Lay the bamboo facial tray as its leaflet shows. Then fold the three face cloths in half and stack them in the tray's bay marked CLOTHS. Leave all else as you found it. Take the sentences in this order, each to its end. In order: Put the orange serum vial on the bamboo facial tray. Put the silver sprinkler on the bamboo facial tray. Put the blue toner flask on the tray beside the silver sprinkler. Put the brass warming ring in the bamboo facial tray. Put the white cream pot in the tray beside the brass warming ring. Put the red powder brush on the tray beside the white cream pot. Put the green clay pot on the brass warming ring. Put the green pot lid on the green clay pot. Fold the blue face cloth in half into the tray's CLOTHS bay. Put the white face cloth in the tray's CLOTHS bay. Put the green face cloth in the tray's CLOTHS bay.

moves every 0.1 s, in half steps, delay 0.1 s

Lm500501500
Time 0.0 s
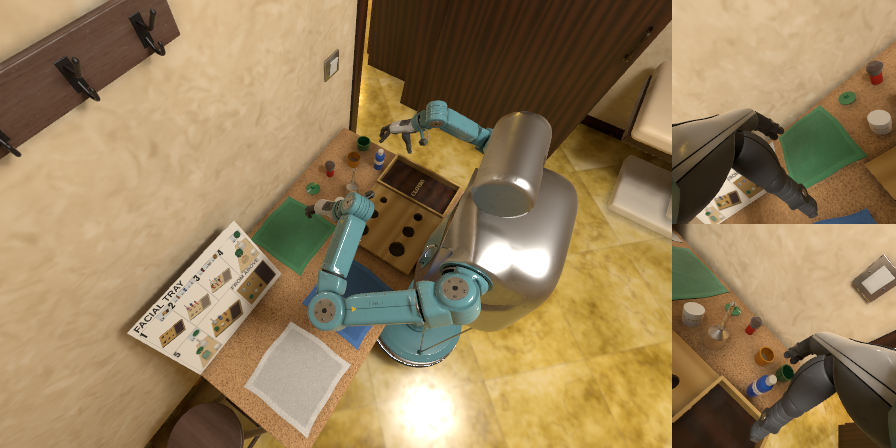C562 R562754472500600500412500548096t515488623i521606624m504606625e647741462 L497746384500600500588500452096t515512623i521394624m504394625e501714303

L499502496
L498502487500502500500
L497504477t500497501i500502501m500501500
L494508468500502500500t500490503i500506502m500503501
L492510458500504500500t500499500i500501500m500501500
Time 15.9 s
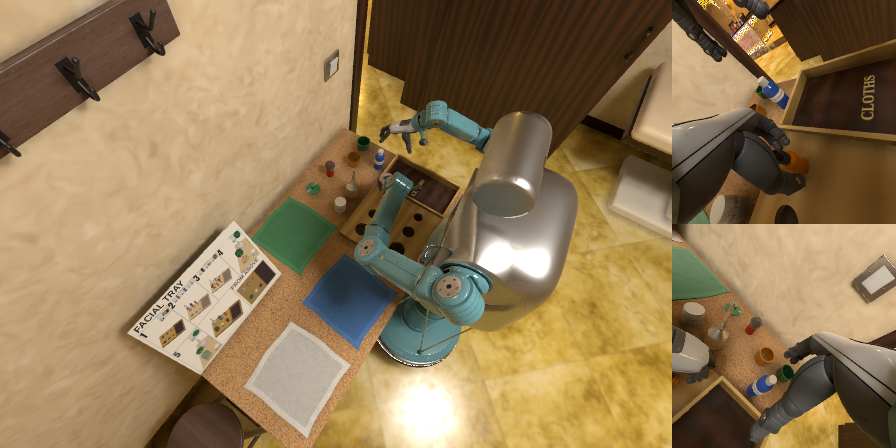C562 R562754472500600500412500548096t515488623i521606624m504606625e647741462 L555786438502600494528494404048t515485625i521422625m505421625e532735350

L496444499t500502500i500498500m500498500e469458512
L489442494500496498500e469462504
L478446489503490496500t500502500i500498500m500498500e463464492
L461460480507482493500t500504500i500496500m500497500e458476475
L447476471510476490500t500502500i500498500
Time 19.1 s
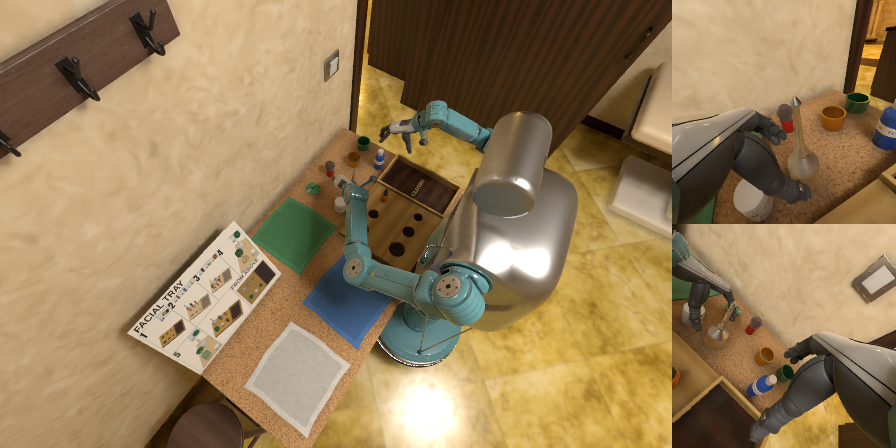C562 R562754472500600500412500548096t515488623i521606624m504606625e647741462 L519786445531587539578500437073t515496625i521408626m504407625e525738337

L511532515i500500499m500501500e510496520
L508528512t500494500i500504500m500502500e505492517
L506520509t500501500i500499500m499500500e501492515
L505514507t500496500i500503501m500503500e500492510
Lt500501500i500501500m500502500e501496504
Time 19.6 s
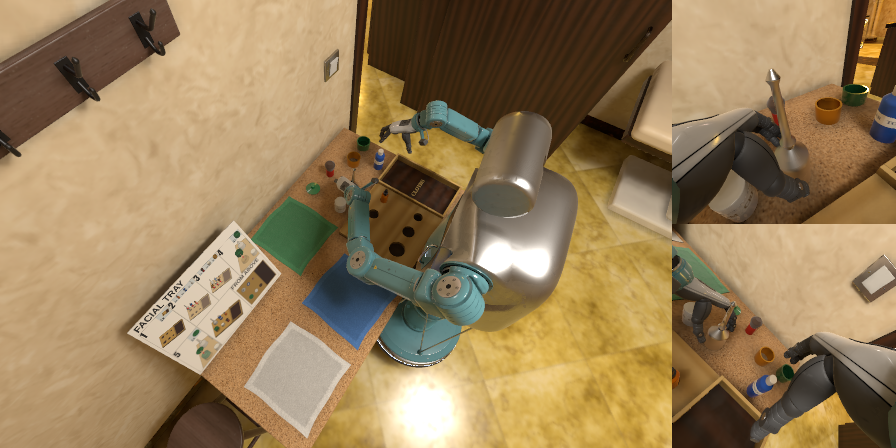C562 R562754472500600500412500548096t515488623i521606624m504606625e647741462 L521793448531587539578500437070t515495625i521410626m504410625e527736343

Lt500495500i500505500
Lt500490500i500507500m500503500
Lt500501500i500499500m500499500
Lt500501500i500501500m500502500
Lt500498500i500505500m500507500
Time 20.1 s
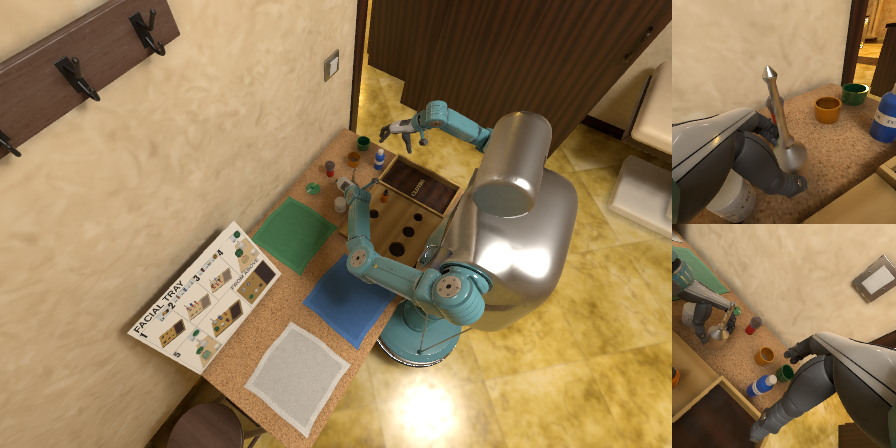C562 R562754472500600500412500548096t515488623i521606624m504606625e647741462 L522794448531587539578500437063t515491625i521414626m504412625e527736343

Lt500491500i500511500m500512500
Lt500490500i500511500m500512500
Lt500491500i500505500m500505500
Lt500501499i500502499m500500499
Lt501492499i500506499m500502499
Lt501483497i500513498m500506499
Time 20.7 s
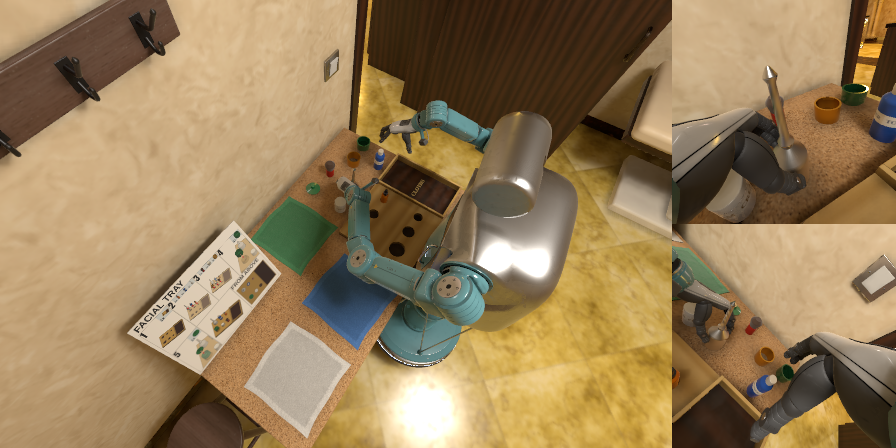C562 R562754472500600500412500548096t515488623i521606624m504606625e647741462 L522794448531587539578500437047t515485625i521423625m504423625e527736343

Lt502476495i500516497m500508498
hold
Lt502475495i499517497m500509498
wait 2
L500492500
L500484500e486488497
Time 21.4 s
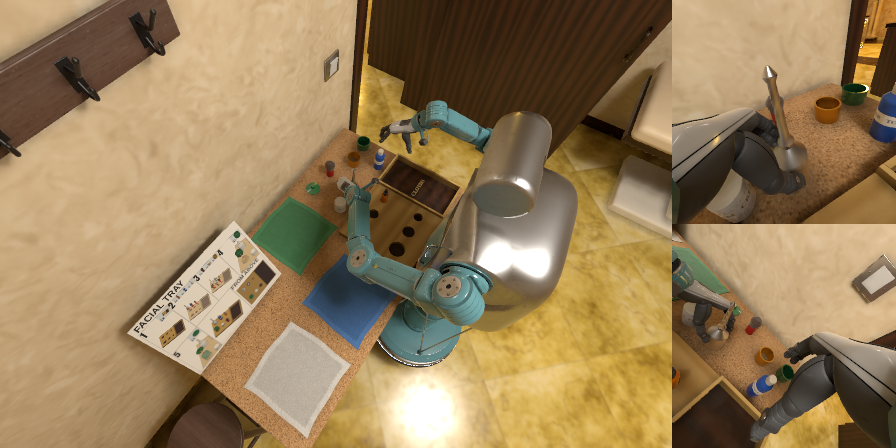C562 R562754472500600500412500548096t515488623i521606624m504606625e647741462 L522794448531587539578500437045t515484625i521424626m504425625e527736343

L500476500e478478498
L498470500e478480496
L498460498e481484492
L503454495e480486488
L510460480
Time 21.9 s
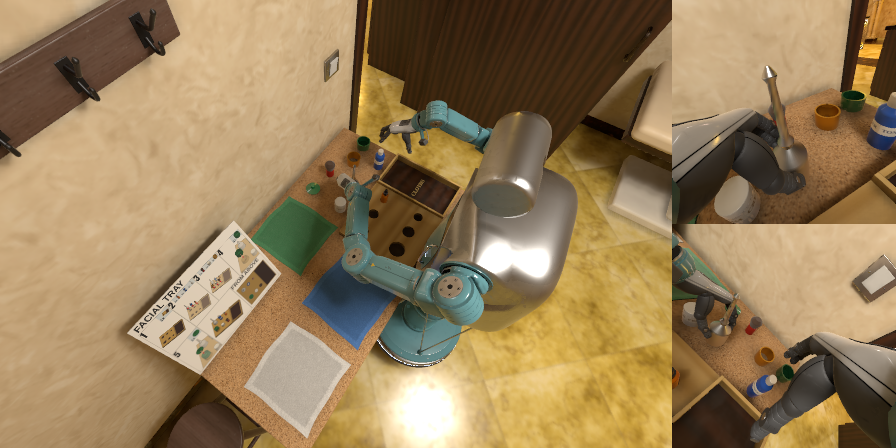C562 R562754472500600500412500548096t515488623i521606624m504606625e647741462 L522786448531587539578500438045t515484625i521424626m504425625e522732341

L515474464
L522486451
L526492444
L529496441
L527498438
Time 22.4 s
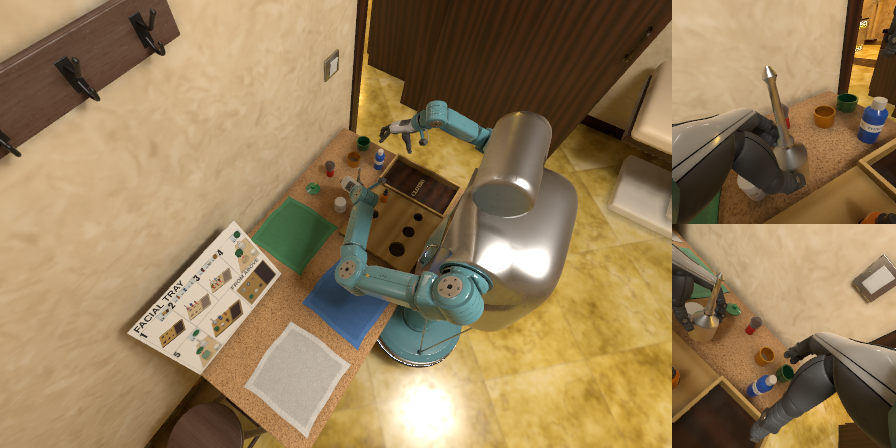C562 R562754472500600500412500548096t515488623i521606624m504606625e647741462 L527780437531587539578500438045t515484625i521424626m504425625e518736329

L523500437
L515500438
L507502436
L501504435
L497504434
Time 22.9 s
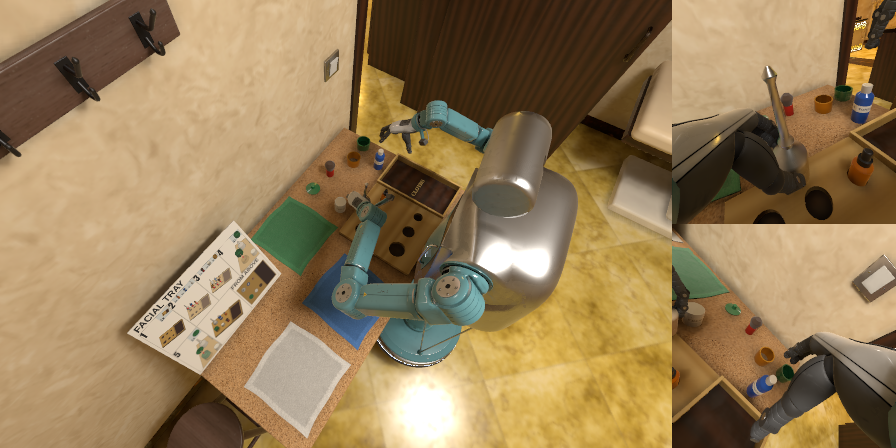C562 R562754472500600500412500548096t515488623i521606624m504606625e647741462 L531781419531587539578500438045t515484625i521424626m504425625e516739312

L499504436
L499504443
L499508453
L498512469
L501518484
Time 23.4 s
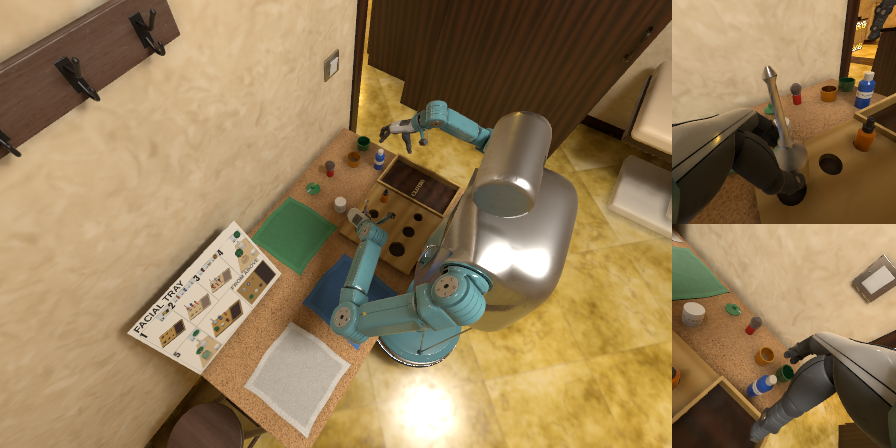C562 R562754472500600500412500548096t515488623i521606624m504606625e647741462 L531782404531587539578500438045t515484625i521424626m504425625e516739299

L502518492
L499516496e501500496
Le498498500
hold
hold
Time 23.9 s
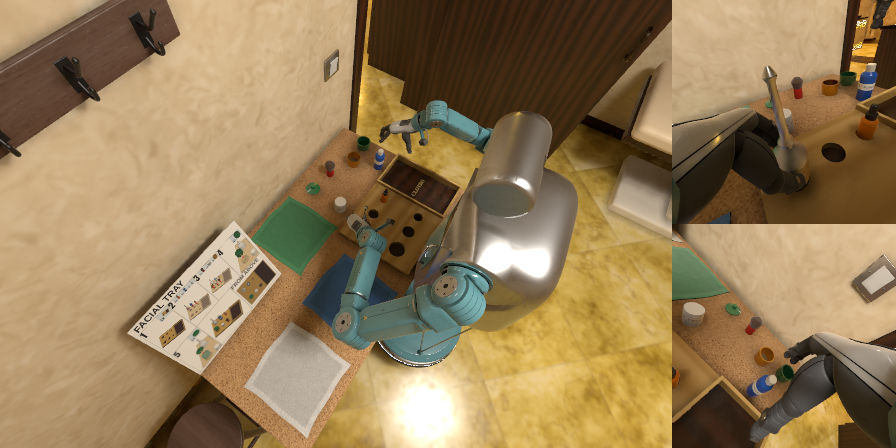C562 R562754472500600500412500548096t515488623i521606624m504606625e647741462 L531786403531587539578500437045t515484625i521424626m504425625e517740297

Lt501475494m501508498
hold
hold
L500500500
L500502500
L500504500
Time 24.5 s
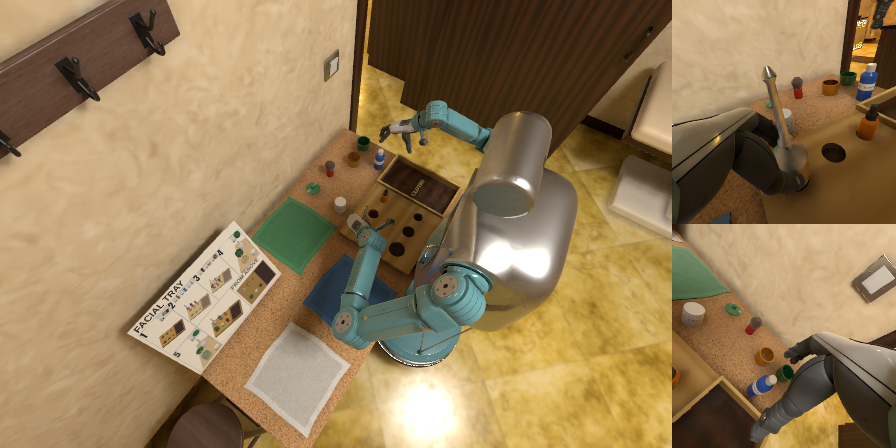C562 R562754472500600500412500548096t515488623i521606624m504606625e647741462 L531786403531587539578500437045t515484624i521424626m504425625e517740297

L500504500
L500506500
L500508500
L500508500
L500508500
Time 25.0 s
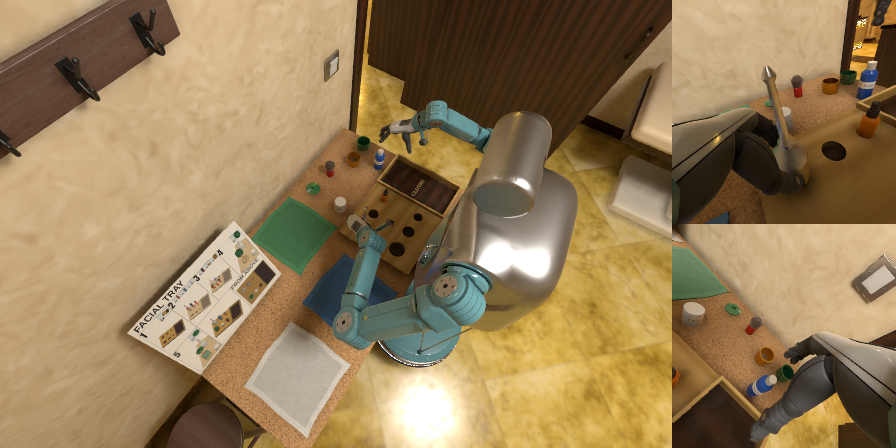C562 R562754472500600500412500548096t515488623i521606624m504606625e647741462 L531788403531587539578500438045t515484624i521424626m504425625e517740298

L500510500
L500510500
L500510500
L500510500
L500510500
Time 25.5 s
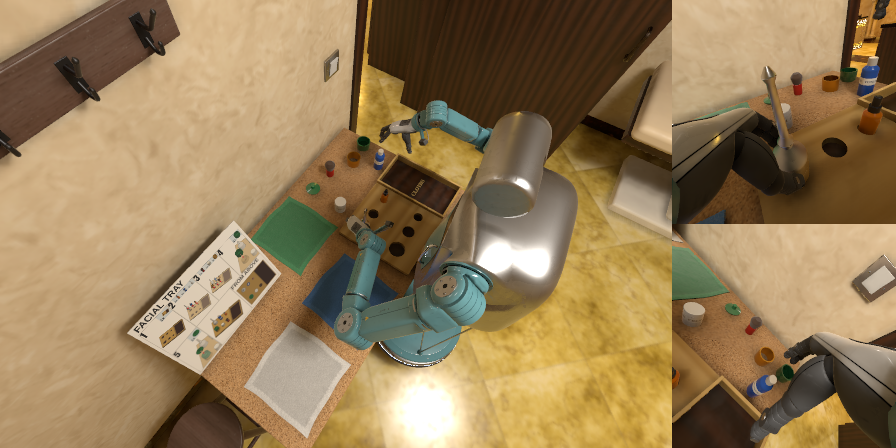C562 R562754472500600500412500548096t515488623i521606624m504606625e647741462 L531791403531587539578500437045t515484624i521424626m504425625e518742298

L500508500
L500508498
L500500500500500500500
hold
hold
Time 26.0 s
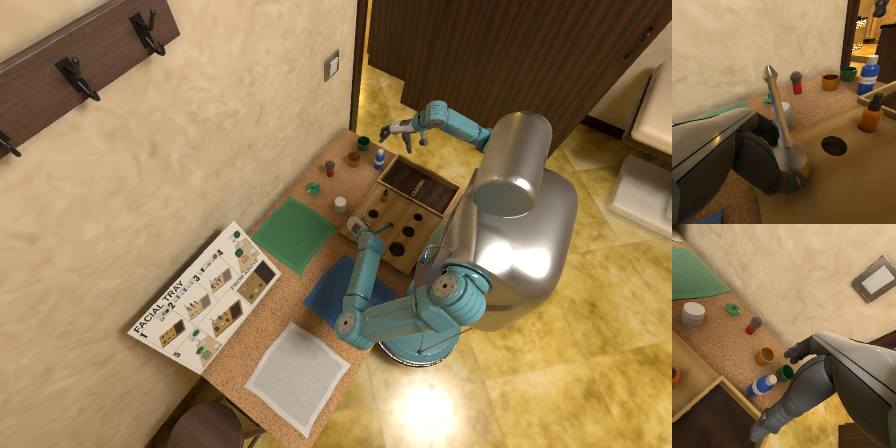C562 R562754472500600500412500548096t515488623i521606624m504606625e647741462 L531792403531586539578500437045t515484624i521424626m504425625e519742297

Lt502476495i499517496
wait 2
Lt502477495
L500500498t501489499i500508499m500504500
Lt499500500i500499500m500499500
Lt500501500
Lt500501500i500498500m500498500
Lt500502500i500498500m500498500
Lt500503500i500497500m500496500
Lt500508500i500491500m500491500
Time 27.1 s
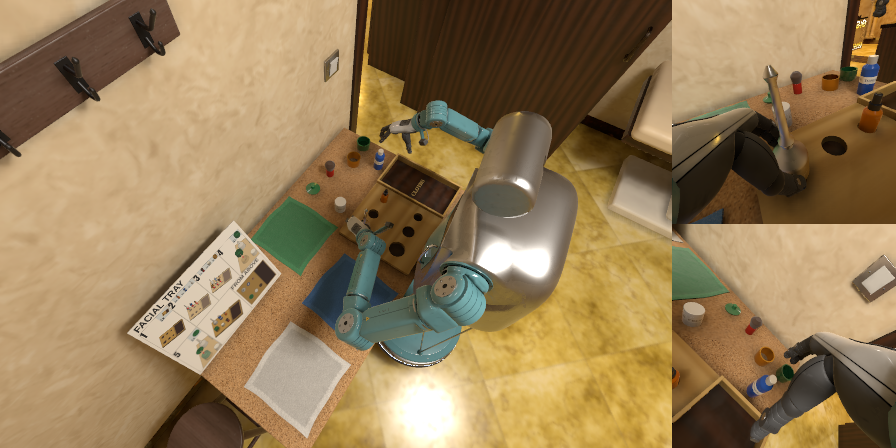C562 R562754472500600500412500548096t515488623i521606624m504606625e647741462 L531792403531587539578500437050t515487624i521421626m504422625e519742297

Lt500511500i500487500m500487500
Lm500489500
hold
hold
hold
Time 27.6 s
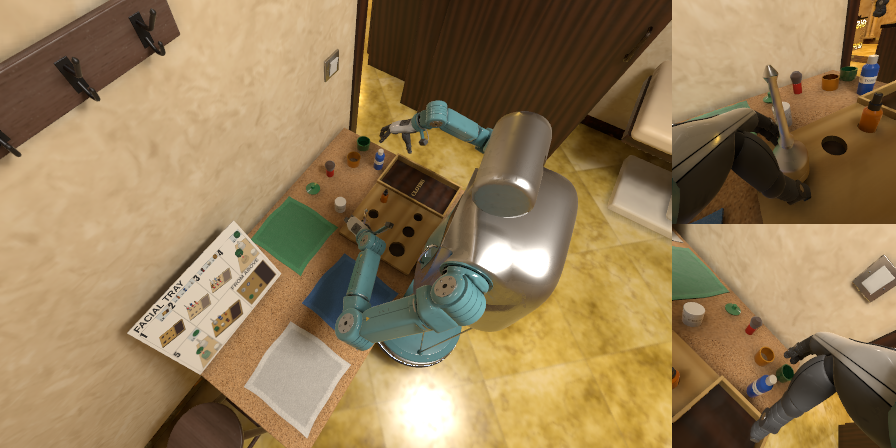C562 R562754472500600500412500548096t515488623i521606624m504606625e647741462 L531792403531586539578500437075t515499624i521408626m504408625e519742297

hold
L496494497
L494486491
L489478485
L486472481
L482464476
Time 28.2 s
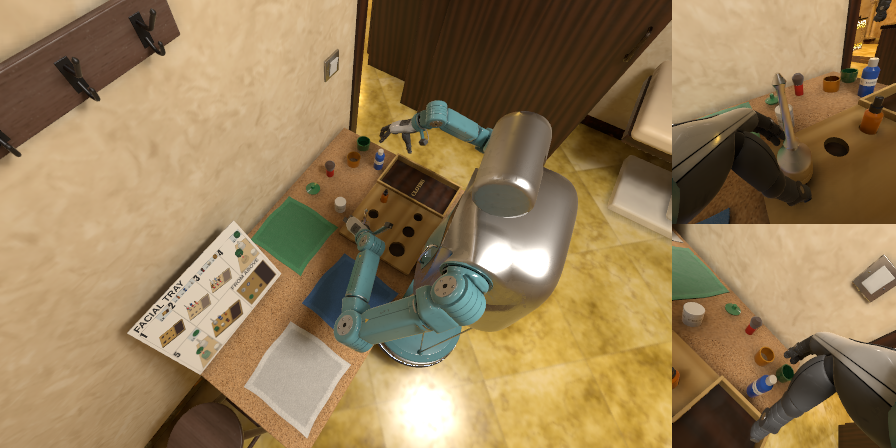C562 R562754472500600500412500548096t515488623i521606624m504606625e647741462 L529788401531586539578500437075t515499624i521408626m504408625e517739294

L481458472500500502500
L480456467497506504500
L479458461494512507500
L482466458492518511500
L485472456489522512500e473444470
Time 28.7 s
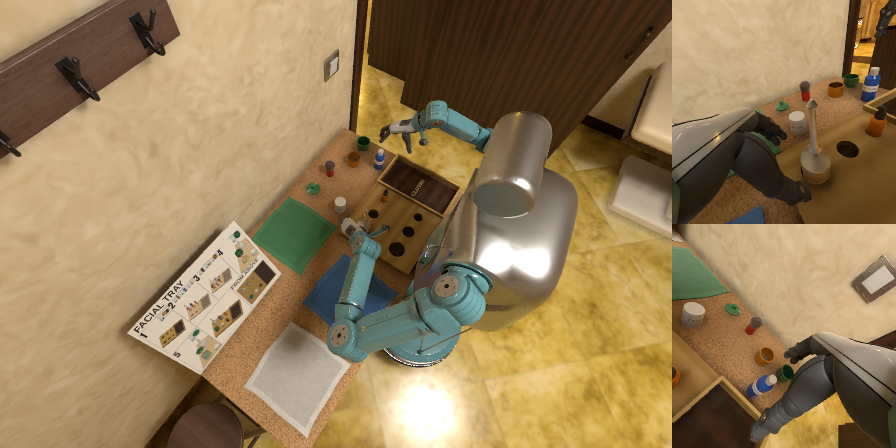C562 R562754472500600500412500548096t515488623i521606624m504606625e647741462 L524777392530589535574502433075t515499624i521408626m504408625e511730285

L486474456487526514500
L486474456487526514500
L486476456487526514500
L488476457489526514500
L488478457489526514500
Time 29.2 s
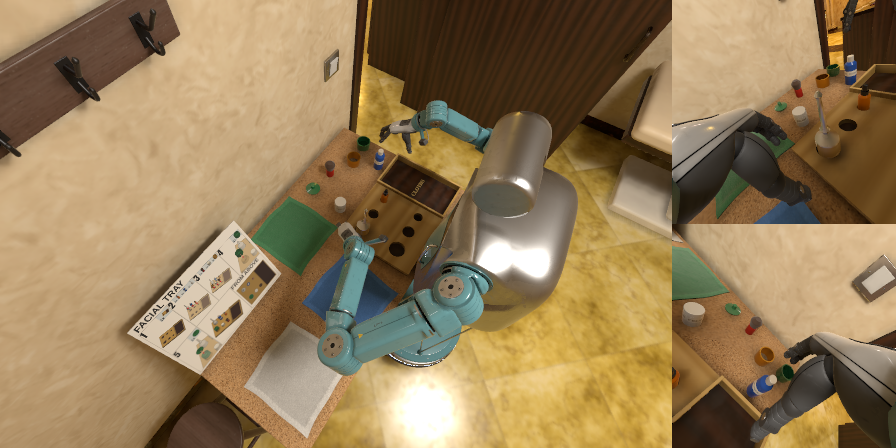C562 R562754472500600500412500548096t515488623i521606624m504606625e647741462 L520771380525595520558502419075t515499624i521408626m504408625e507718279

L490480457489526514500i500499500
L490484457491526513500t500495500i500502500m500501500
L494490458496528511500t500499500i500501500
L496492458498528510500t500495500i500503500m500502500
L498494459498530510500t500501500i500501500m500501500
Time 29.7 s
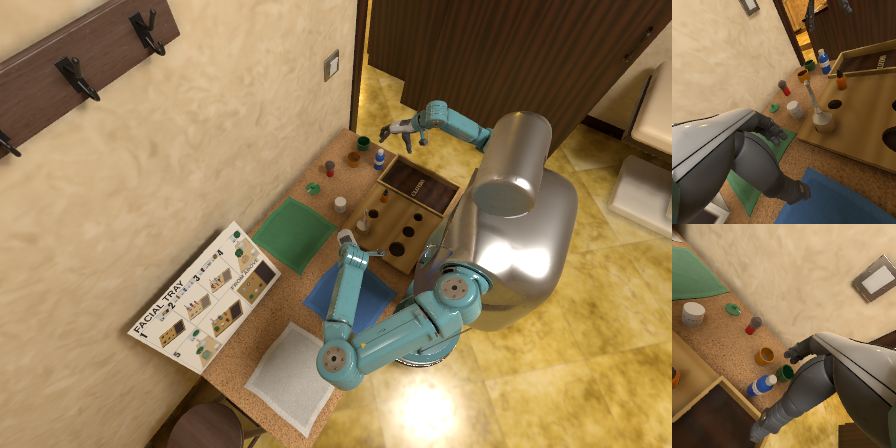C562 R562754472500600500412500548096t515488623i521606624m504606625e647741462 L517767367515599507534502406072t515496624i521409626m504409625e508706268

L498496461498530510500
L498496461498530510500t500501500
L498496459496530509500
L498496459498530510500
L497498463498526510500
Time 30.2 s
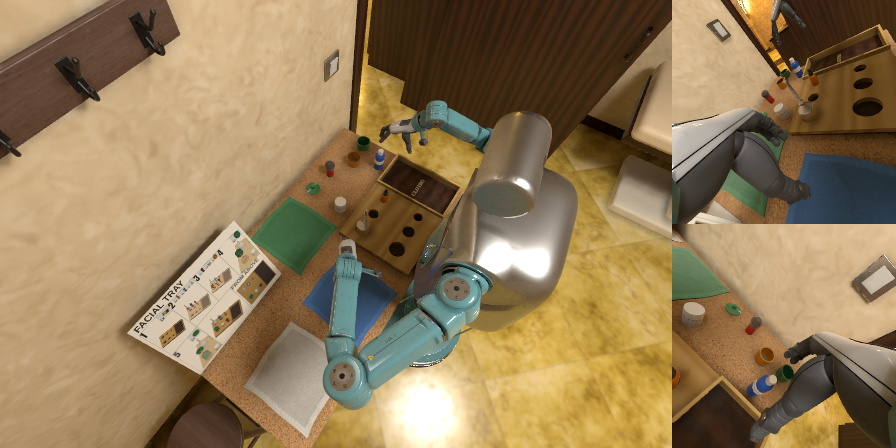C562 R562754472500600500412500548096t515488623i521606624m504606625e647741462 L517765356507600502506502400071t515496624i521410626m504410625e512700260

L496498469498522508500i500499500
L499498473497520505500t500496500i500502500m500502500
L498498479499516506500t500499500i500501500m500501500
L499498484499512504500t500495500i500503500m500502500
L498498487499508504500t500501500i500499500m500499500
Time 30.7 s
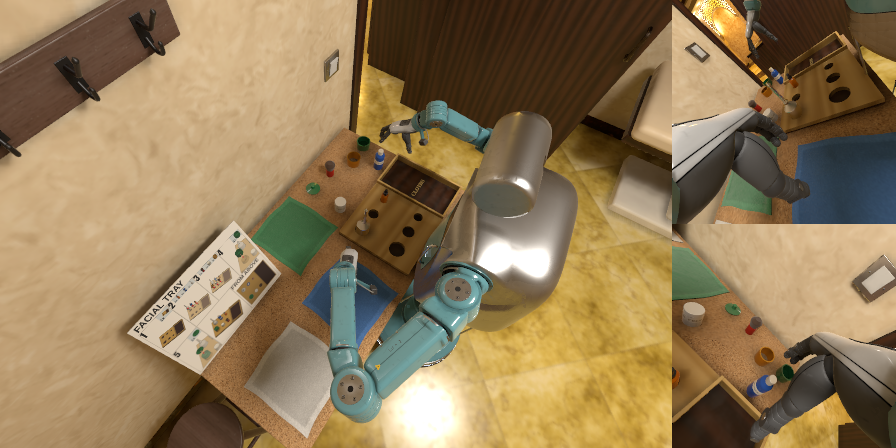C562 R562754472500600500412500548096t515488623i521606624m504606625e647741462 L516765348501600501488501401068t515494624i521411626m504411625e516698255

L499500494500504502500i500499500m500499500
Lt500503500m500499500
L500500500
hold
Rt500501500
R497502504500498500500i500499500m500499500
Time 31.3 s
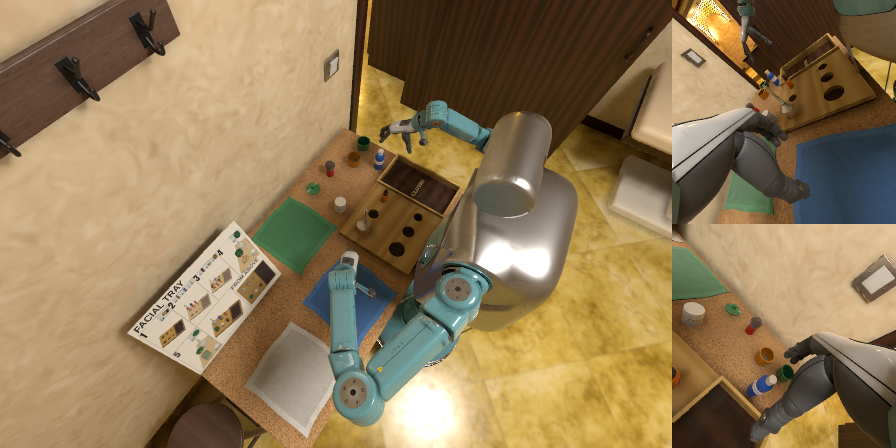C562 R562754472500600500412500548096t515488623i521606624m504606625e647741462 L516764347500600500485500401070t515496625i521411626m504410625e516697255

R494504507500494500500t500502501i500498501m500497500
R492506511500490500500i500498501
R489508514500488500500t500505501i500495501
R484512517500486500500i500497501
R481514521500482500500t500511502i500494501m500498500
